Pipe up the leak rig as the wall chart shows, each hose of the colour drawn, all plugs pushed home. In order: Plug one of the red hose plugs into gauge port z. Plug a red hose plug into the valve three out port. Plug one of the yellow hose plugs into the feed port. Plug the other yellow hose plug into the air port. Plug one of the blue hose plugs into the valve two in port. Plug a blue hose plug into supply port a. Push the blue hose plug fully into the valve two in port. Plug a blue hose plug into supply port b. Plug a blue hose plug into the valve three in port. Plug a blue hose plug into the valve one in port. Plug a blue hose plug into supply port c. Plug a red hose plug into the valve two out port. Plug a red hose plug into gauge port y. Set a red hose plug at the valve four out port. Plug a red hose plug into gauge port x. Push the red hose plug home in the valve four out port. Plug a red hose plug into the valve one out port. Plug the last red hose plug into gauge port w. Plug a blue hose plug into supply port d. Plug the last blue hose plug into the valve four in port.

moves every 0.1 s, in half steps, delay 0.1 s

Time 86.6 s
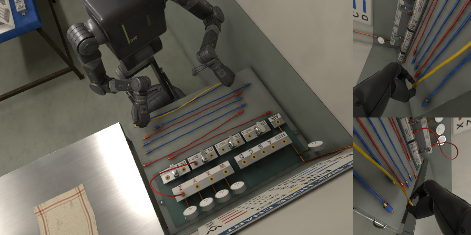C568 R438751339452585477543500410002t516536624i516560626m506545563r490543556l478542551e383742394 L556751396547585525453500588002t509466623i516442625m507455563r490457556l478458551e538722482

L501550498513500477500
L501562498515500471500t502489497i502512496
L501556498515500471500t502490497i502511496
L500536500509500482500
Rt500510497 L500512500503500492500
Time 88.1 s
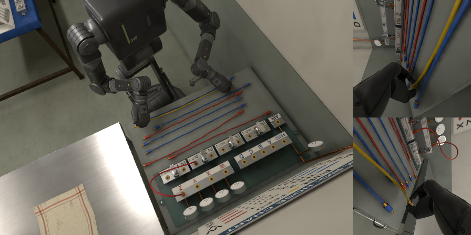C568 R438751339452585477543500410002t516535624i516559626m506545563r490543556l478542551e383742394 L557763397563570534453500588005t509468624i516441625m507455563r490457556l478458551e533727479

Lt502502500m500500502r500501502l500501501
Lt504502500i499497500m500500504r500503503l501503503
Lt504501501m500501504r500502506l500501504
Lt503501501i499498501m500501507r500501504l500501503
Lt502500500m500500504r500500503l501501505
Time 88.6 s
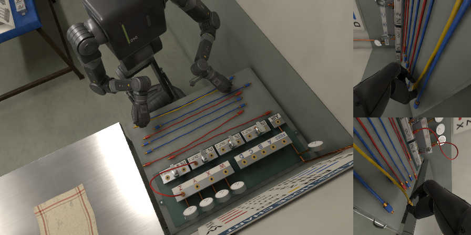C568 R438751339452585477543500410002t516535624i516559626m506545563r490543556l478542551e383742394 L557763397563570534453500588010t512471624i516437625m507455566r490460559l478460553e533727479

Lt502500500m499499504r500500502l501501504
Lm499500502r500500502l501500504
Li500500499m500500502r500500502l500500502
Lm500500502r500500502
Lm500500502r500500502
hold
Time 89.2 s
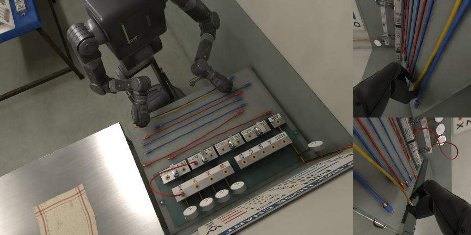C568 R438751339452585477543500410002t516535624i516559626m506545563r490543556l478542551e383742394 L557763397563570534453500588011t515471624i515435625m506456574r490460566l479461560e533727479

hold
Lt500502500i500498500
hold
L500482500
Ri501488495 L502452501
L504444501
L503468500
